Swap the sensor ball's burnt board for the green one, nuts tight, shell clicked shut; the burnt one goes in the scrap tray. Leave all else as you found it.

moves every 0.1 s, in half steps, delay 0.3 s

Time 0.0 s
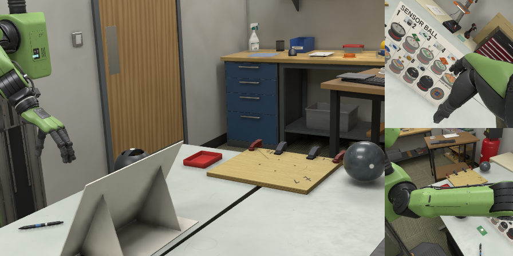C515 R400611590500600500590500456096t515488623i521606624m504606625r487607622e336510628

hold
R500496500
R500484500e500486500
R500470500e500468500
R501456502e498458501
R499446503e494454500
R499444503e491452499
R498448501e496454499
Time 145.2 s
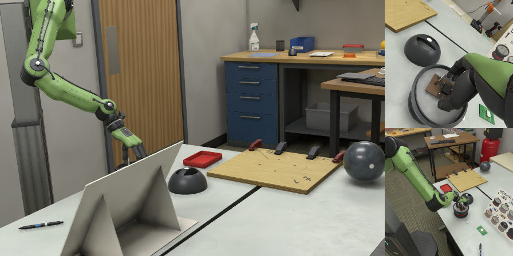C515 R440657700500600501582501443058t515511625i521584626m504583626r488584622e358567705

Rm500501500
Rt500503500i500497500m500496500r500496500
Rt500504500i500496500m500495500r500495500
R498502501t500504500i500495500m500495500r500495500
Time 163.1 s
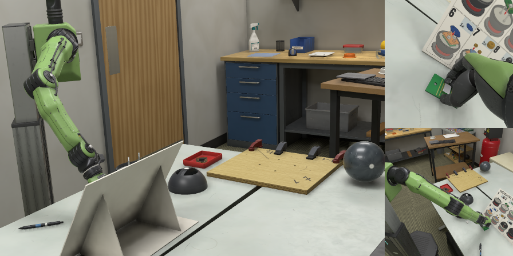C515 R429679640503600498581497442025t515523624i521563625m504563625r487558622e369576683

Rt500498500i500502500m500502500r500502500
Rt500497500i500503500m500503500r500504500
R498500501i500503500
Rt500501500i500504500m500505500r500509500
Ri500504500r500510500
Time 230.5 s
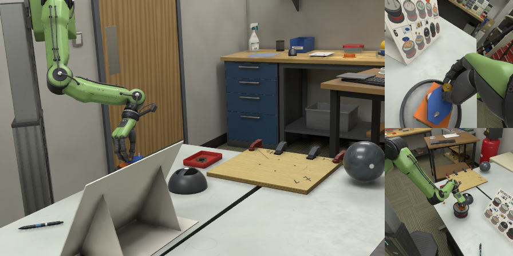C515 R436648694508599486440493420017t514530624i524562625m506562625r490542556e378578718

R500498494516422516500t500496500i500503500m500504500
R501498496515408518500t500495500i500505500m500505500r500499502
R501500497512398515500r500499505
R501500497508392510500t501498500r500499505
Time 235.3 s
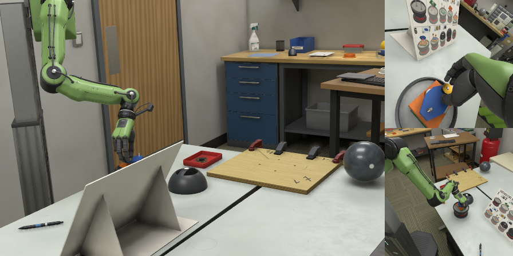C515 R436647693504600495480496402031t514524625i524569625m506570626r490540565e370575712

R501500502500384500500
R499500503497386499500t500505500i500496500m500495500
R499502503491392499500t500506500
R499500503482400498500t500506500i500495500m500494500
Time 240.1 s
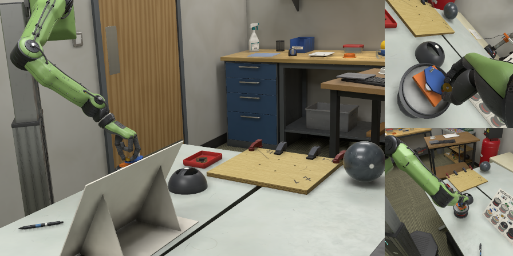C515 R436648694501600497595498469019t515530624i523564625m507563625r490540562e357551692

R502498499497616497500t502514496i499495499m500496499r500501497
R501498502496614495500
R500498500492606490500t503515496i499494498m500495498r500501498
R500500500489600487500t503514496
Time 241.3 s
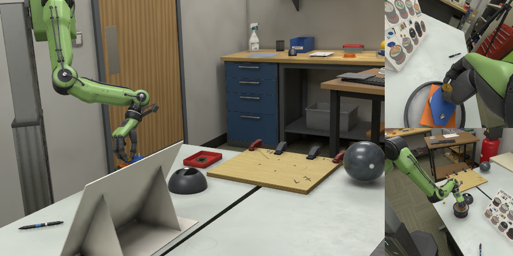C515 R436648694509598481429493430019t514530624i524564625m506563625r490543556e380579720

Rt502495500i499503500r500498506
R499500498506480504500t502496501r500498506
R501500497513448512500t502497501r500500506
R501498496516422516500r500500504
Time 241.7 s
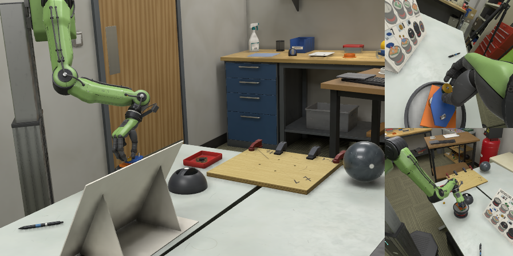C515 R436648694509598481429493430027t514526624i524568625m506568625r490542557e381579720

R501500496515408518500
R501500496512398515500t499500500
R502500499508392510500t499502500
R501500502505388507500
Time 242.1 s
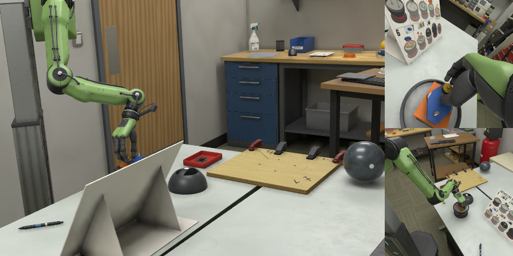C515 R436647694506599491456494410032t516522625i523570625m506570625r490540565e374577716

R501500502501384504500
R500500500500384500500
R501500502499386498500t500501500
R499500503493390498500t500505500i500496500m500496500
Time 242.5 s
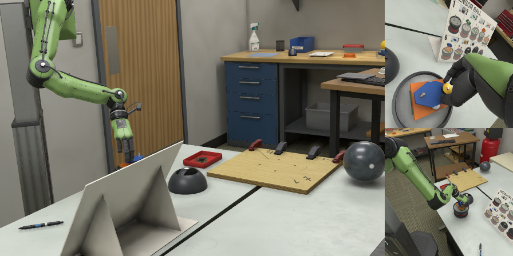C515 R436648694500600499532499405031t515523625i523570625m506570625r490540566e362567704

R499500503487396498500t500505500
R499500504477404495500t500505500i500496500m500496500
R498500505468414494500t500505500i500496500m500496500
R497500503473438495500t499500499i500496500m500496500
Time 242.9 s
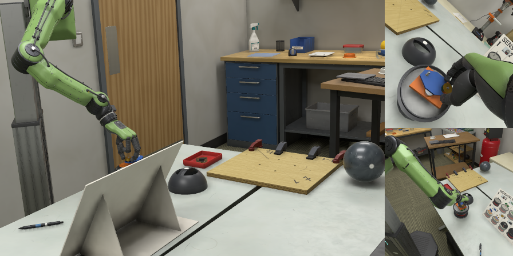C515 R436648694500600497592498461029t515525625i523569625m506569625r490540566e357552693

R498500501486470496500t500504499i500499500m500499500
R502500499504510501500t500512496i500497499m500497498r500501498
R503500497523550505500t501520494i499494498m500494497r500500497
R504500494532578506500t501520494i499493498m500492497
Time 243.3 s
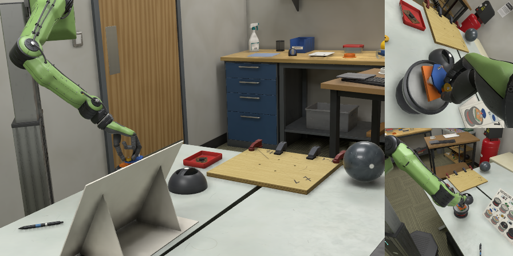C515 R436648694510598481597494522020t516529625i523564625m506564625r490540566e357549691

R504498494529592503500t502519494i499493498m500491497r500500497
R505498496520602502500r500500497
R503500497511608500500i499493498
R502498499504614501500r500501497
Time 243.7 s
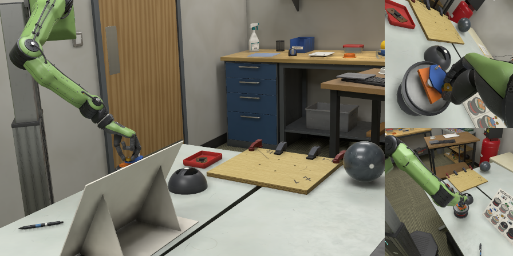C515 R436648694504600491600495493017t515531624i523563625m506564625r490540563e357550692

R502498499500618500500m500493497
R502498499499618498500
R500498500496616495500r500501498
R498498501493612492500
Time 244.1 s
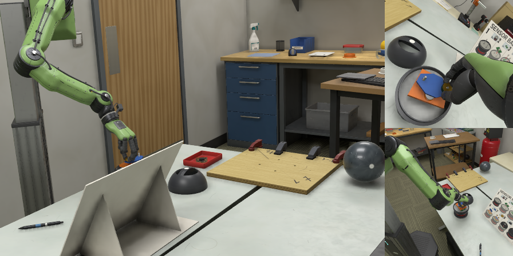C515 R436648694501600500558500418016t515531624i524562625m506563624r490541559e360564702

R498498501490606489500
R499498503486596486500t504519493r500501499
R497498503483586483500t504518494
R497498503485562486500t502509498i499497499m500496499
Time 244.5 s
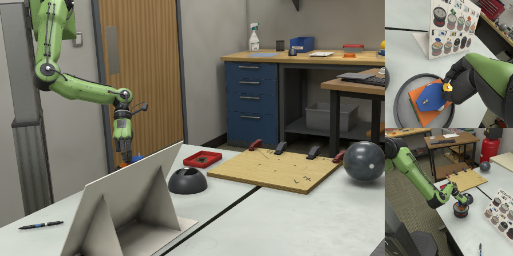C515 R436648694504600497488497401016t514531624i524562625m506563624r490542557e368574711

R498498501491534493500t500499500i500499500m500499500r500499501
R497498499501492502500t500498500i500501500m500501500
R499500496512452511500t501497500i500502500m500502500
R500500494516426516500t500496500i500504500m500504500
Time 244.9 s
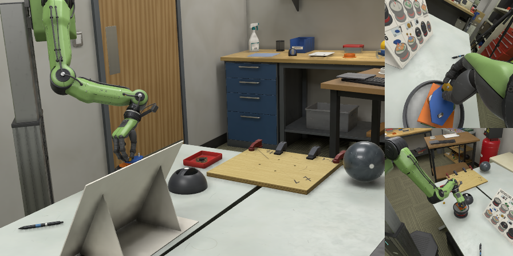C515 R436648694509598483433493426017t514531624i524563625m506564625r490543556e379579720

R501500496515412518500t500495500i500505500m500505500r500499502
R501500497512402515500t500496500m500503500r500499505
R502500499508394512500r500499506
R501500502505390507500i499501500r500499506
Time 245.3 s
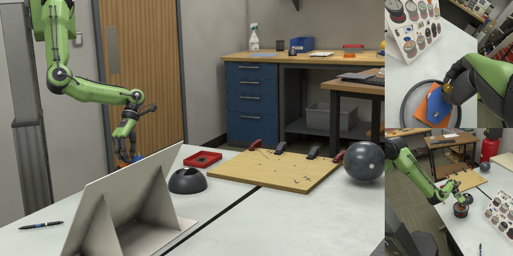C515 R436648694506600492462495408025t514526624i524566625m506567625r490542557e372576714

R501500502503388503500t501500500m500501500
R501500502502388499500i500501500
R501500502499388498500i500499500m500500501r500500501
R499500503496394499500t500509500i500495500m500491500
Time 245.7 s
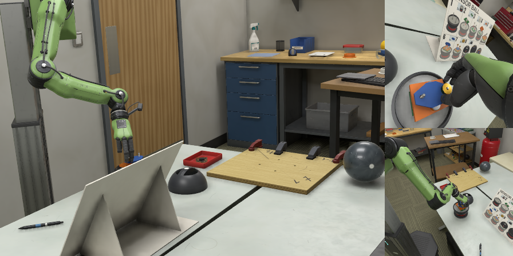C515 R436648693500600499529499404030t514523624i524569625m506569625r490540563e362568705

R499500503489400498500t500510500m500490500
R499500504482408496500t500504500i500495500m500494500
R499500504473418497500t500499500i500495500m500501500
R498500505475440496500t500505499i500498500m500497499
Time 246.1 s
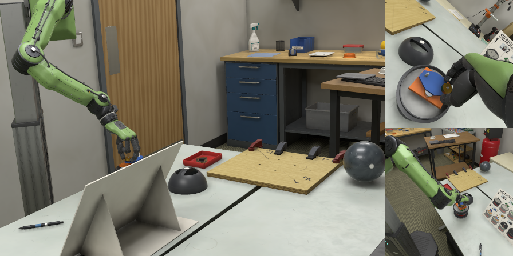C515 R436648694500600498589499455027t515525624i524568625m506568626r490540565e357553694

R497500503487468498500t501514496i499496498m500493497r500501498
R499500498504508501500t501520494i499495498m499490496r500500497
R501500496520544503500t501516495
R502500495527568503500t500513496i500497499m500492497r500500497
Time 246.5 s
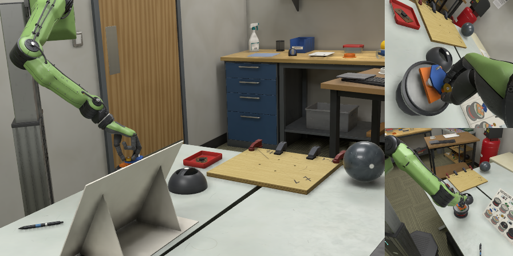C515 R436648694508598484599495513020t515528625i524563626m506564626r490540566e357550691

R503500497524582502500r500500497
R503498497516590503500i499496499
R501498497509596501500t502515496i499495499m500492497r500501497
R502500499503596501500t502513496i499497499
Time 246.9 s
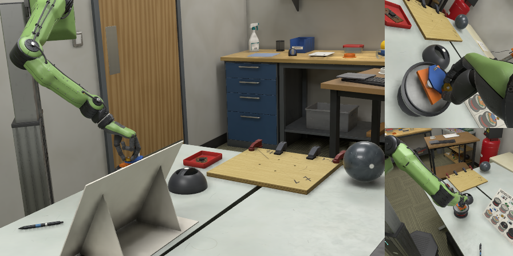C515 R436648694503600493599496489017t515531624i524562625m506563625r490540562e357550692

R500500500501594502500t503514496i499496499r500501497
R500498500500586500500r500501498
R500498500499578498500t505516495i499495498m499492497r500501498
R501498502497556499500t506518494i499493498m499491496r500501499
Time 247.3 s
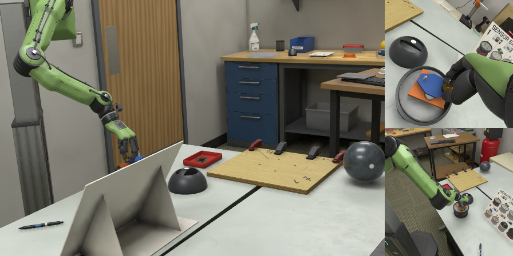C515 R436648694500600500563500423017t513530624i524562625m507562625r490541558e359562700

R503498501498528501500r500501499
R502498499498510501500t503508498i499497499m500496498
Rt500499500i500501500m501500500r500499501
R503500501500500500500t501498500i500502500m500502500r500499501
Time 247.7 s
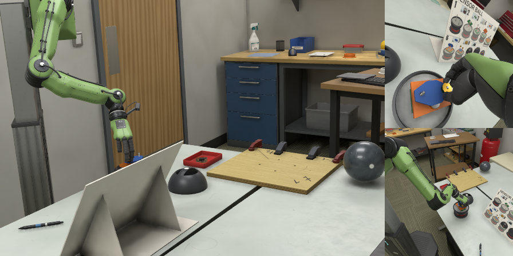C515 R436648694501600499522499402016t512531624i524562625m506562625r490543556e363569706

R501500502t501497500i500503500m500503500
Rt501497500i500504500m500504500
R500500500t502495500i500505500m500507500r500499503
Ri500504500m500505500r500499505
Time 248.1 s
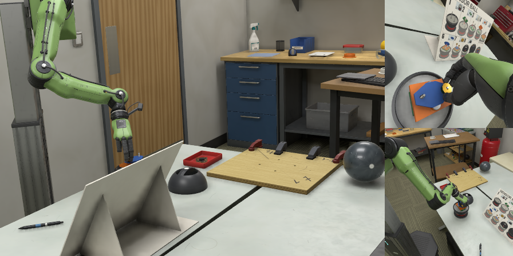C515 R436648694501600499517499401020t511528624i524563625m507563625r490542557e364570707

Rt502498500i500503500r500499505
Rr500499505
Rt501500500r500499504
Rr500500503
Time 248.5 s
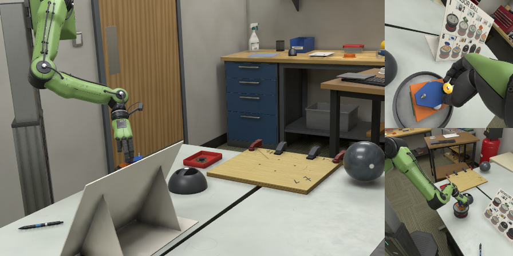C515 R436648694501600499517499401030t513524624i524568625m507570625r490541559e364570707

Rr500500502
hold
hold
R500500500501474502500t501500500i500501500
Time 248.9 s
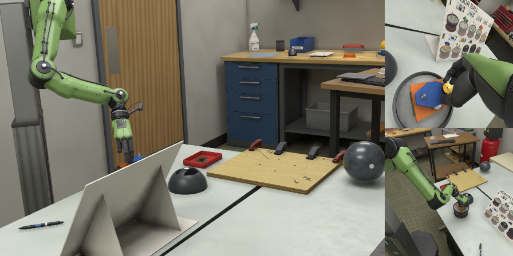C515 R436648694501600499517499401032t514523624i524570625m507570625r490540566e364570707

R500500500501448502500t501505499i499498500m499497499r500500499
R497498499501436502500t501500500i500501500m499500500r501500500
R498498501502440499500t501505500i500498500m500497500r500500499
R499500503502462499500t500500501r500500501
Rt500508501i500490501m500496501
